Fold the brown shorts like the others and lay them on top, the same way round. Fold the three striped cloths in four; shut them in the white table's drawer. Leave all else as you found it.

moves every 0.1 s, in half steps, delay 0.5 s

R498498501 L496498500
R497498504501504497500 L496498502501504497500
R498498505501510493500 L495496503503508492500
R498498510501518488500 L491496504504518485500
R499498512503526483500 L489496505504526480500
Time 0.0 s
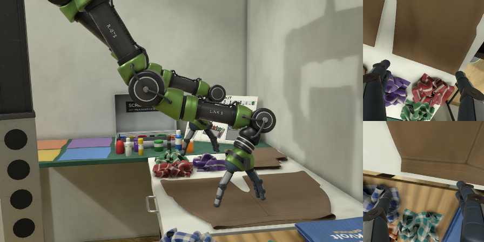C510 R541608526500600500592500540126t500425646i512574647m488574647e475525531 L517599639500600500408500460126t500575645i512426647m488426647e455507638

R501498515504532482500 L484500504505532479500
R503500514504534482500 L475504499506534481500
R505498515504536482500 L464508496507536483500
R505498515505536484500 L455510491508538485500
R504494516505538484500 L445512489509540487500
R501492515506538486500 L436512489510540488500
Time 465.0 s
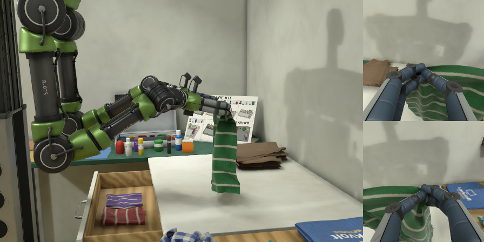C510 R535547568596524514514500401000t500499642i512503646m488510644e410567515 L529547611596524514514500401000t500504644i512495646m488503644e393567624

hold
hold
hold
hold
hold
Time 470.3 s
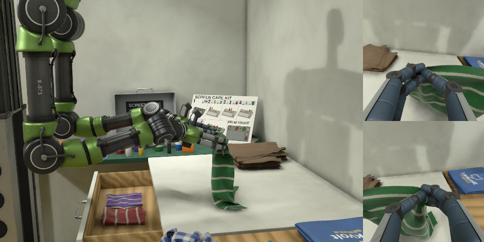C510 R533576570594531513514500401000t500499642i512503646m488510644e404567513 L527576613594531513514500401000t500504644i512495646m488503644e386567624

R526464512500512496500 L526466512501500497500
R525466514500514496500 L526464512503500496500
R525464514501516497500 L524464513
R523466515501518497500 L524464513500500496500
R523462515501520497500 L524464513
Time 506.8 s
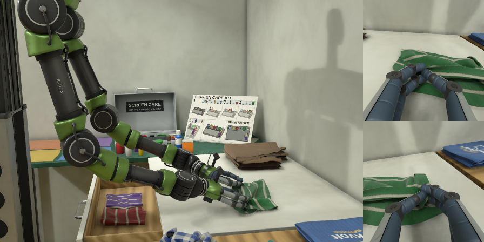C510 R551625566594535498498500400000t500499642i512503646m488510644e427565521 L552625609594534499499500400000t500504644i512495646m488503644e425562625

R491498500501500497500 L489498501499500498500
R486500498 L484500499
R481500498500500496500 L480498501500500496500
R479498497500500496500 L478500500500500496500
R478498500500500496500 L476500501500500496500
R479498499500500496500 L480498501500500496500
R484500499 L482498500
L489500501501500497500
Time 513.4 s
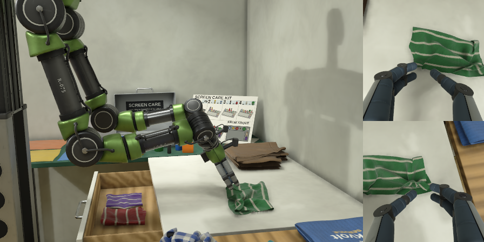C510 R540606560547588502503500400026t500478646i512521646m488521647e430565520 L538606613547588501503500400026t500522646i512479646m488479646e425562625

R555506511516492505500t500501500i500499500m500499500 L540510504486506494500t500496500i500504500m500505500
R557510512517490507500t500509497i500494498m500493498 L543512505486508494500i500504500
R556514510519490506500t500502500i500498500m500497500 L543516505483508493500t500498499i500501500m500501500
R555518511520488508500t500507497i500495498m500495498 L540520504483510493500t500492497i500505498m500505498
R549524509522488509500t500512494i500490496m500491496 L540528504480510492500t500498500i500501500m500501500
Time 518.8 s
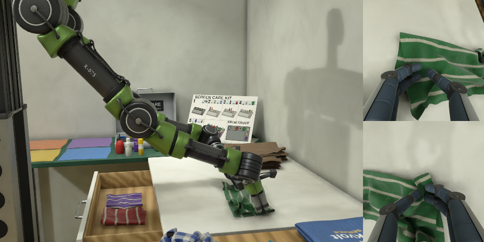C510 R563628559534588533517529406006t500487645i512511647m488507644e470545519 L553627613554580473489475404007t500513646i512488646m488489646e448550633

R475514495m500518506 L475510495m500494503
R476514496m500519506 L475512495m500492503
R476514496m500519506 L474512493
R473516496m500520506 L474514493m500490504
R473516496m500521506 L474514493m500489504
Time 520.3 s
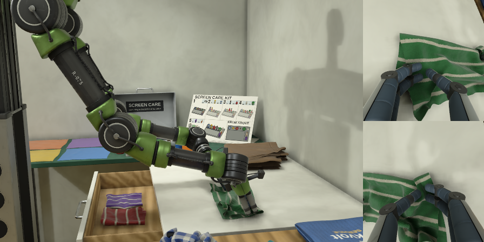C510 R553628556535588533517528406007t500487645i512511647m488510646e456555517 L541628610555579474489475404006t500513646i512488646m488493644e433558630

Lm500479507
Lm500478507
Rm500523506 Lm500477507
hold
Lm500476507
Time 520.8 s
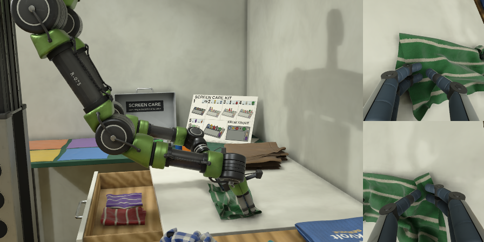C510 R552627556535588533517528406008t500487645i512511647m488511646e454556517 L540628610555579473489475404006t500513646i512488646m488492645e431559630

Rm500523505
R495512498 L491518500m500475506
R495504498
R498496496m500523505 L491516500m500474506
R504488496
R515486499 Lm500474506
R525490501m500513503 L494516501m500474506
R531494504m500507501 Lm500474506
R532496506m500501500 Lm500474506
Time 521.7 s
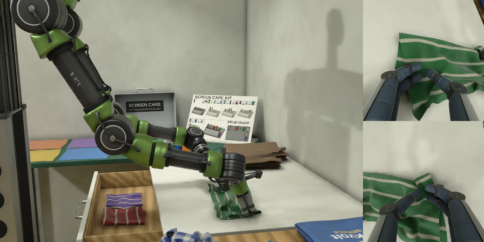C510 R552627556535588533517529406008t500487645i512511647m488513647e454556517 L539627610555579473489475404007t500513646i512488646m488490646e431559630

R527504509m500496499
R521512510m500493499 Lm500473506
R513516509m500491498
R505518506m500491498
R500516504m500493498
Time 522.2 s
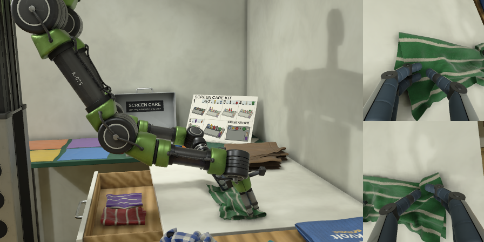C510 R555625555534588533516529406016t500487645i512511647m488528651e457554517 L539627609554580473489475404008t500513646i512488646m488489646e430560629

Rm500495499
Rm500498500
Lm500473506
hold
hold
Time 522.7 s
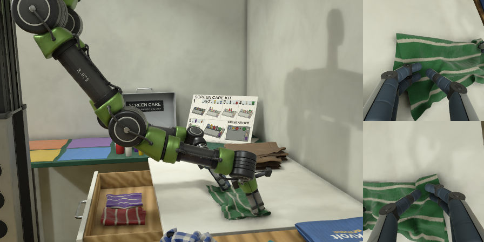C510 R559626557534588533516529406011t500487645i512511647m488517648e463550518 L539627609554580473489475404008t500513646i512488646m488488646e430560629

Rm500503501
L493516504
Rm500504502 L491514504
hold
Rm500505502 L491512504
Rm500505502
hold
Rm500506502 L495512503m500477505
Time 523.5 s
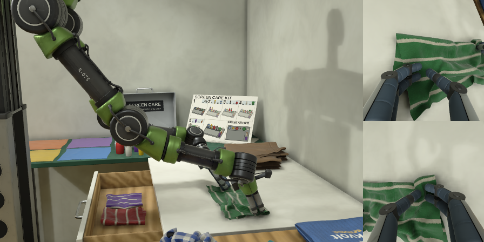C510 R559627557534588533516529406007t500487645i512511647m488510646e464550518 L539627609554580473489475404008t500513646i512488646m488488647e430560629

L493512504
Lm500478504
Rm500507503 L493512504m500480504
Lm500481504
Lm500482503
Rm500507503 Lm500484503
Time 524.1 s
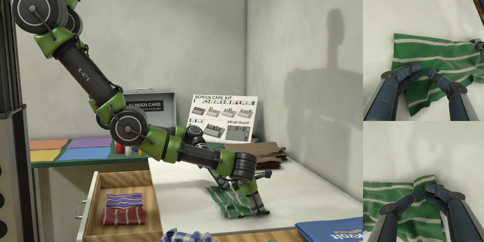C510 R559627557534588533516529406007t500487645i512511647m488510646e464550518 L539627610554580473489475404010t500513646i512488646m488485648e429560629

hold
Rm500508503 Lm500486503
Lm500487503
Lm500488503
R498504496 L494510501
R500504491m500509503 Lm500489503
R503504487 L494508501m500490502
R504504485 Lm500491502
R504506485 L494508501m500492502
R503506483m500510503 Lm500493502
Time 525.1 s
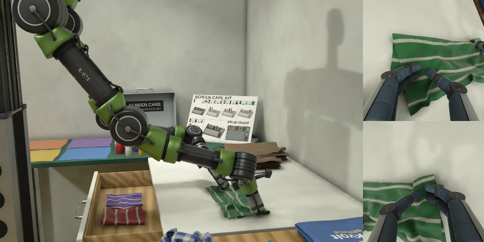C510 R559627557534588533516529406007t500487645i512511647m488511646e463550518 L538626610554580473489475404010t500513646i512488646m488484648e428560629

R502506481 Lm500494502
R502506481
R501506484m500511504 L496506500m500495502
R500506487m500512504 Lm500496502
R500506491
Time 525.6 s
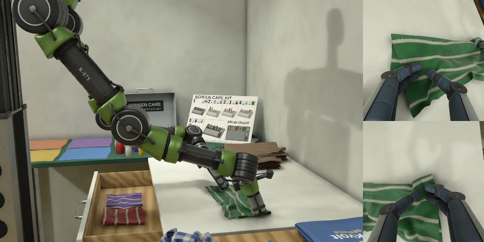C510 R560627555534588533516529406007t500487645i512511647m488511646e465549517 L538626610554580473489475404010t500513646i512488646m488484648e428560629

Rm500514505 Lm500496501
Rt500501500 Lm500496501
Rm500515505
Rm500516505
Lm500496502
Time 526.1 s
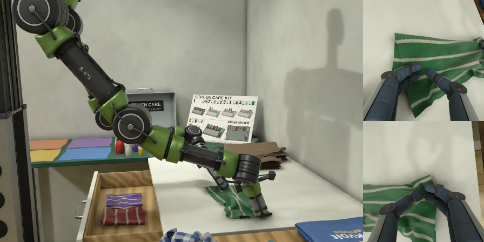C510 R561628552534588533516529406007t500486645i512511647m488509645e466548516 L538627610554580473489475404009t500513646i512488646m488485648e428560629

Rm500517505
R496502497m500518505 L497500499t500504499i500496500m500492501
R496484497 L496488500t500513499i500488500m500481500
R495462494m500518505 L496472500501500502500t500520500i500480500m500470499
R491432487495502498500m500516504 L496454496505496506500t500518500i500482500m500468498
R482410478492506497500m500505501 L496446491508492512500m500476497
R470400462488508495500m500490498 L493448481511486517500i500494500m500498500
R460406446487510496500m500486497 L495456476513484521500m500509501
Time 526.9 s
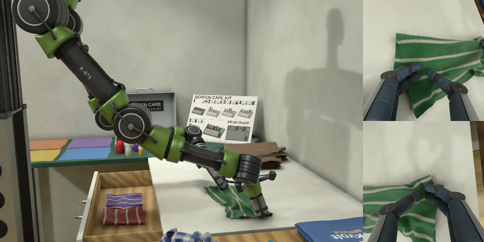C510 R561627552534588533516529406007t500487646i512511647m488511646e466548516 L537627610554580473489475404012t500515645i512486646m488486647e428561629

R455416433486510494500m500488497 L497466468513484521500m500512501
R453426423485510496500 L503472465513484522500
R450436418485512496500 L504478462513486522500
R448442414485512496500m500499499 L504482464513486522500
R445446413486514494500 L501488466512490519500
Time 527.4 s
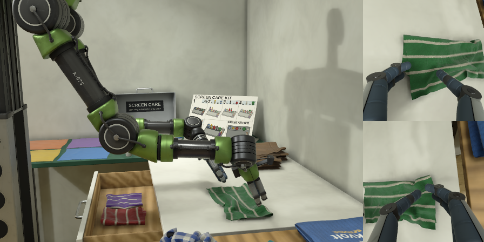C510 R558613547537589527514524404012t500487646i512511647m488521650e456555515 L536618609549585480496479402057t500535645i512467646m488456646e425562628

R444448410487514493500 L502488468507494514500
R444452410489516492500 L503492470505498511500
R443456408489516492500 L504492471505498511500
R443460408490516494500 L504492471505498511500
R445462407490516494500 L504494471504498512500
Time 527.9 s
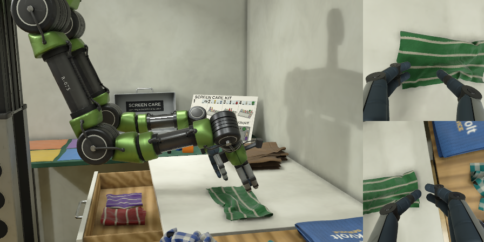C510 R549598530541590515507513401008t500487646i512511647m488512647e443561512 L537614602536593493509489401052t500535645i512466647m488466646e428561624

R444464405490514494500 L504494473503498510500
R444468405490514494500 L505496475503500510500
R443472403490514494500 L505496475503500510500
R443476403490516494500 L505494475503500510500
R442480402489516492500 L506496477503498510500
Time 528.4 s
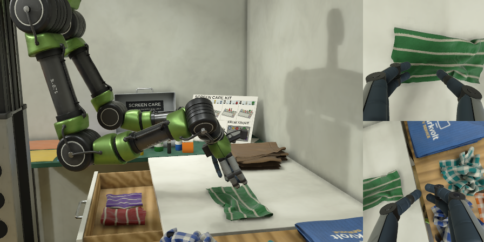C510 R538589511547588503496506400008t500487646i512511647m488512647e430565510 L538612595528596498512494401052t500535645i512466647m488466646e433558621

R443484403490514494500 L506496477504498509500
R449490416490512494500 L505498479504498509500
R460494433494510496500 L504498485
R474498457495506498500 L501500493500500504500
hold
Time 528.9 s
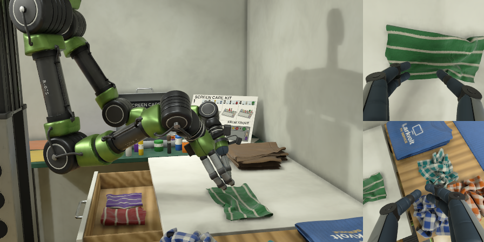C510 R526583490551585492485500401008t500487646i512511647m488512647e422566509 L539611590520598500513498401052t500535645i512466647m488466646e439555618

hold
L498498501500500500500
hold
hold
hold
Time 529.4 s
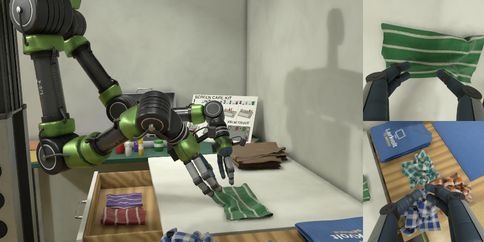C510 R518581475553583484479496402008t500487646i512511647m488512647e417567510 L540611586515599502514500401052t500535645i512466647m488466646e443552616

hold
L497498504
hold
hold
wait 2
L504504498
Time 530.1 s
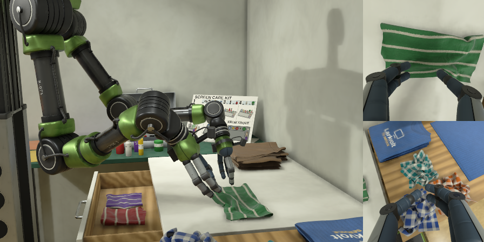C510 R518581474553583484478495403008t500487646i512511647m488512647e417567510 L540611586515599502514500401052t500535645i512466647m488466646e444552616

L509510496501500502500
L517518489502500504500
L521526487502500508500
L522530487502500508500
L521534489502500508500
L516536492501500506500
L513538494503500505500
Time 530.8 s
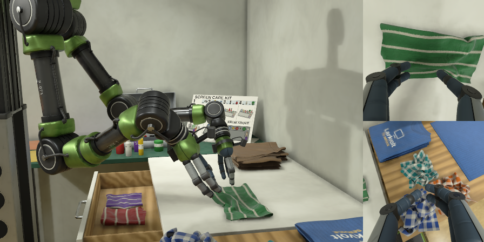C510 R518581475553583484478495403008t500487646i512511647m488512647e417567510 L541612586515599502514500401052t500535645i512466647m488466646e445552616

L507538496
L504538498
L502534499
L500528500
hold
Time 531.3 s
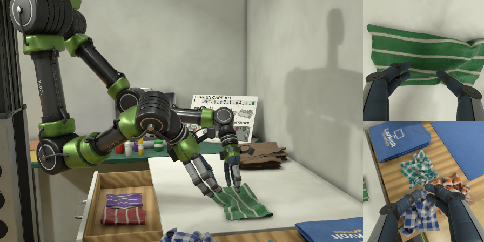C510 R518581474553583484478495403008t500487646i512511647m488512647e417567510 L546619584509600504514503401052t500535645i512466647m488466646e454544613

hold
hold
L496498502
hold
hold
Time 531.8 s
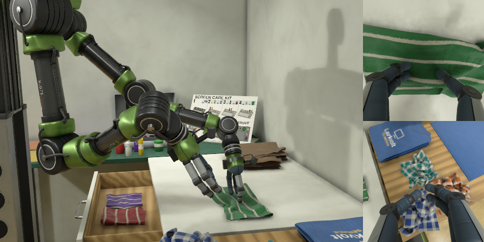C510 R518581474553583484478495403008t500487646i512511647m488512647e417567510 L547627583507600505514504401052t500535645i512466647m488466646e462537612

hold
L496500502
L496502502
L496504502
L499506503
L499506503
L497506504
Lt500501501
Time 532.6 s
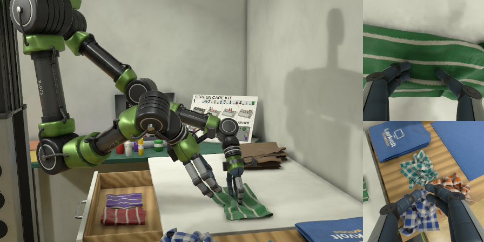C510 R518581474553583484478495403008t500487646i512511647m488512647e417567510 L547628583508600505514504401052t500535645i512466647m488466646e463536612

R499498503
hold
L493504504
Lt500502501
hold
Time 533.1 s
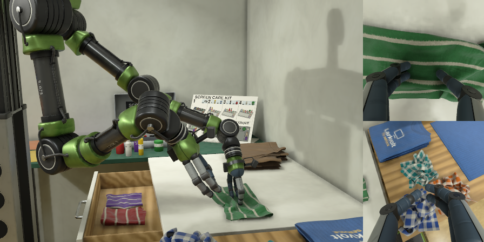C510 R518581474553583484478495403008t500487646i512511647m488512647e417567510 L548629583508600504514503401052t500534645i512466647m488466646e465533611

hold
hold
L495504503
L495504503500500500500
hold
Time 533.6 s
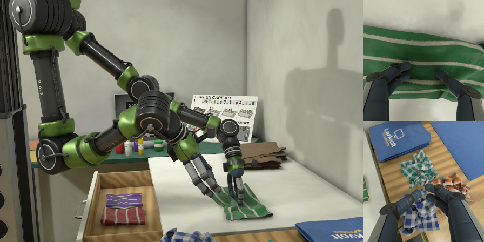C510 R518581475553583484478495403008t500487646i512511647m488512647e417567510 L548629583508600504514503401052t500535645i512466647m488466646e465533611

hold
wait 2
Lt500502500
hold
hold
Lt500496500i500505500m500504500
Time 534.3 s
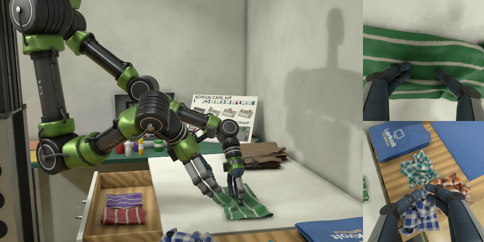C510 R518581475553583484478495403008t500487646i512511647m488512647e417567510 L548629583508600503514502401052t500535646i512466647m488466646e465534612

hold
L494504501i500505500m500504500
Lt500495500i500505500m500504500
Li500505500m500504500
Lt500496500i500505500m500504500
L494506505t500496500i500505500m500504500
Lt500496500i500505500m500504500
Lt500496500i500505500m500504500
L493504504501500502500t500496500i500505500m500504500
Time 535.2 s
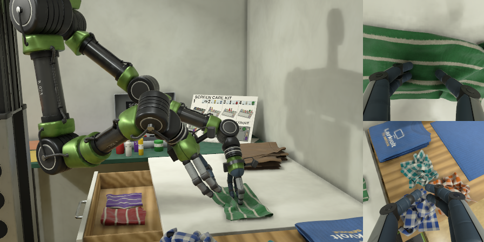C510 R518581474553583484478495403008t500487646i512511647m488512647e417567510 L548629582508600503514502401044t500532645i512471647m488470646e465534612

Li500505500m500504500
Lt500496501i500505500m500504501
L493506504i500505500m500504501
Lt500496500i500505500m500504500
Lt500495500i500505500m500505500
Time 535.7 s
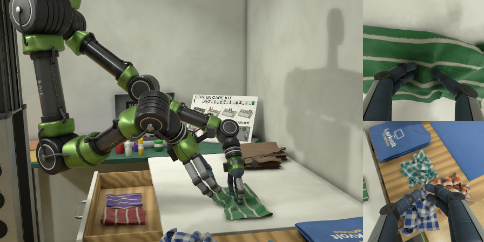C510 R518581475553583484478495403008t500487646i512511647m488512647e417567510 L548629583508600503514502401034t500527645i512479647m488475646e465533612

L491504504t500495500i500505500m500505500
Li500505500
Lt500496500i500505500m500505500
L492506502t500496500i500505500m500505500
Lt500496500i500505500
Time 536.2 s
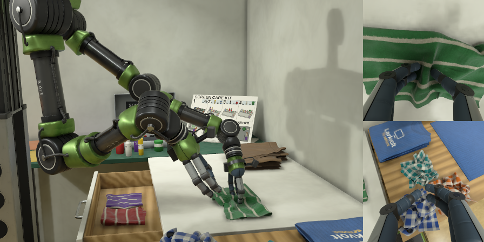C510 R518581475553583484478495403008t500487646i512511647m488512647e417567510 L548629583508600503514502401023t500523645i512486647m488479647e466532611

L492504502t500496501i500505500m500504501
Lt500496501i500506500m500504501
Lt500496500m500504500
Lt500494500m500506500
Lt500499500m500506500
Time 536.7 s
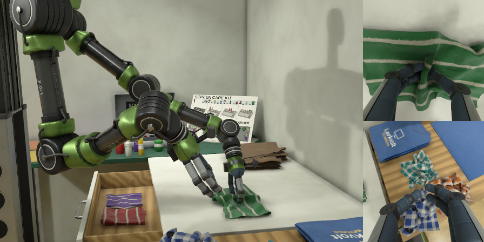C510 R518581475553583484478495403008t500487646i512511647m488512647e417567510 L548629583508600503514502401010t500516645i512493647m488486646e466532612

Lm500506500
Lt500500499m500507499
Lm500507499
L492506502t500490496i500509496m500507497
Lt500477489i500518490m500515492
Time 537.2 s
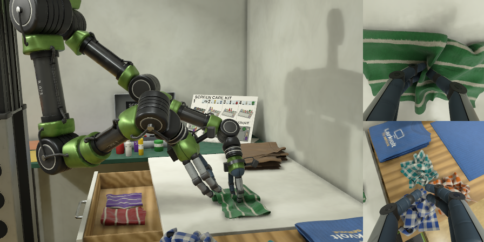C510 R518581475553583484478495403008t500487646i512511647m488512647e417567510 L548629583508600503514502401003t500513646i512496648m488490647e466532611

L492504502t500467481i500526484m500523486
Lt500467479i500528482m500524485
Lm500523486
L493504504t500470481i500527483
hold
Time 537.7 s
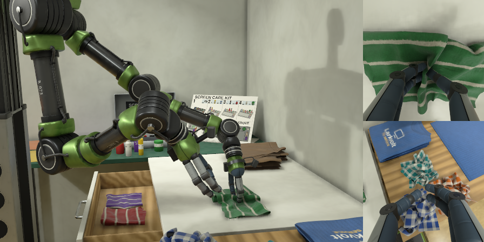C510 R518581475553583484478495403008t500487646i512511647m488512647e417567510 L548629583508600503514502401000t500513646i512497648m488496647e466532612

hold
L492506502
hold
L492504502
hold
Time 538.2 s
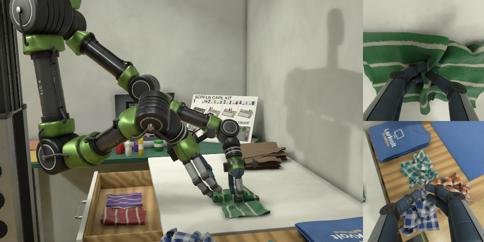C510 R518581475553583484478495403008t500487646i512511647m488512647e417567510 L548629583508600503514502401000t500510644i512498647m488497645e465533612

hold
hold
L493506504
hold
L493504504
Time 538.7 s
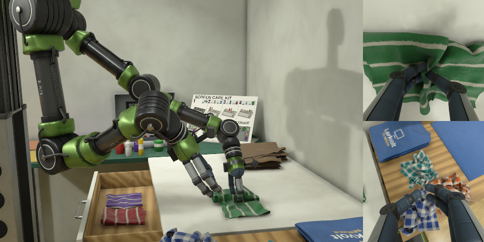C510 R518581475553583484478495403008t500487646i512511647m488512647e417567510 L548629583508600503514502401000t500510644i512498647m488497645e466532611

hold
hold
hold
hold
hold
hold
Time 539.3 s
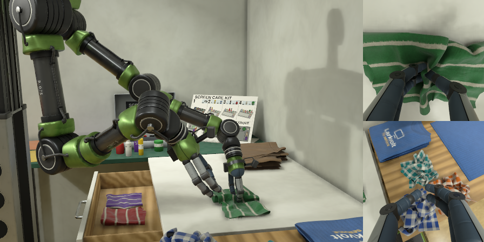C510 R518581475553583484478495403008t500487646i512511647m488512647e417567510 L548629583508600503514502401000t500510644i512498647m488497645e466532611

L492506502
hold
hold
L492504502
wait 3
L494494501500500500500
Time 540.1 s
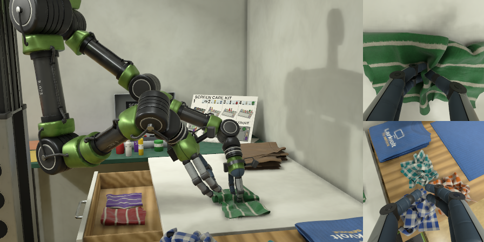C510 R518581475553583484478495403008t500487646i512511647m488512647e417567510 L548629583508600503514502401000t500510644i512498647m488497645e466532611

L490486503
L487476502
L486464503
L485456501499500498500
L485454501
L484454499501500497500
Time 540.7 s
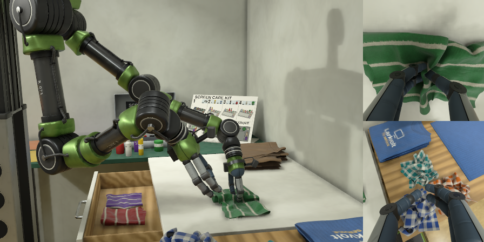C510 R518581475553583484478495403008t500487646i512511647m488512647e417567510 L548629583508600503514502401000t500510644i512498647m488497645e465533611

L484456499
L482458500503498496500
L482456500
L479458499
L479458499501500497500
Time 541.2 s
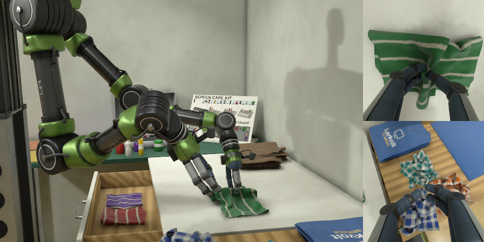C510 R518581475553583484478495403008t500487646i512511647m488512647e417567510 L545621583508600503514502401000t500510644i512498647m488497645e456542613

L479458499
L478458500503500496500
L479458497
L479458497504500498500
L479458497
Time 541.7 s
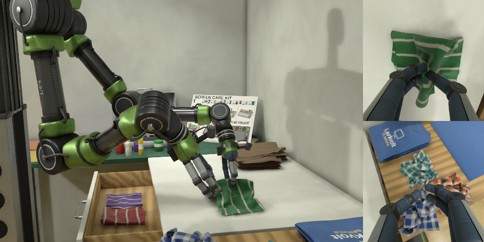C510 R518581475553583484478495403008t500487646i512511647m488512647e417567510 L543613582510599504515503401000t500510644i512498647m488497645e450548613

L479458499504500498500
L478460500
L477460498504500498500
L477458498
L477460498504500498500
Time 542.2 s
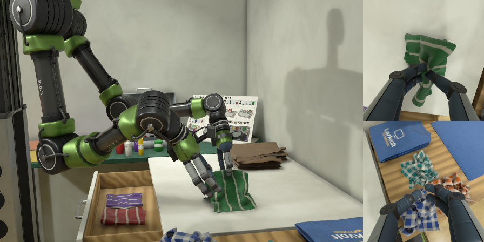C510 R518581475553583484478495403008t500487646i512511647m488512647e417567510 L538604582512599506515504401000t500510644i512498647m488497645e444552613

L479466499
L482472500
L488482499
hold
L496496502
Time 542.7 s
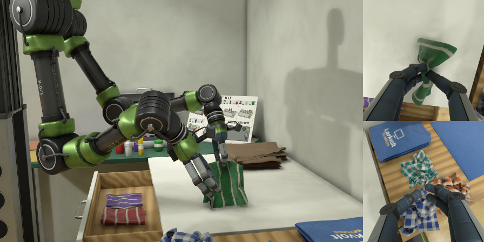C510 R518581475553583484478495403008t500487646i512511647m488512647e417567510 L534596581513599508515506401000t500510644i512498647m488497645e441554613

hold
hold
hold
hold
hold
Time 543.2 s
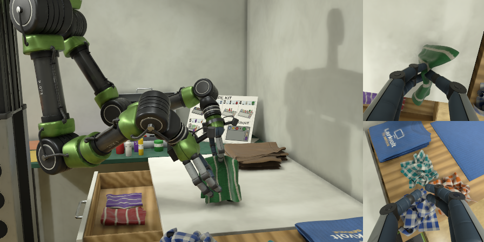C510 R518581475553583484478495403008t500487646i512511647m488512647e417567510 L532591581514599509515507401000t500510644i512498647m488497645e439554613

hold
hold
hold
hold
hold
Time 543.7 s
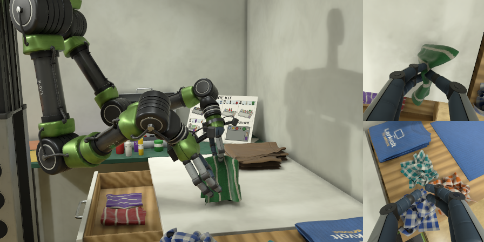C510 R518581475553583484478495403008t500487646i512511647m488512647e417567510 L532591581514599509515507401000t500510644i512498647m488497645e439554613

hold
hold
hold
hold
hold
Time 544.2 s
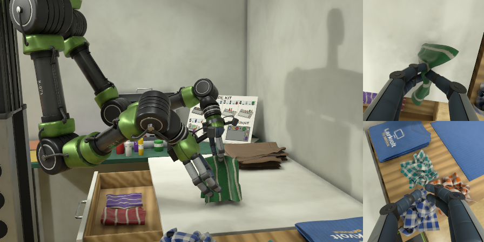C510 R518581475553583484478495403008t500487646i512511647m488512647e417567510 L532591581514599509515507401000t500510644i512498647m488497645e439554613

hold
L484494499498498496500
L469488496496498493500
L447482493496496491500
L433478491495496489500
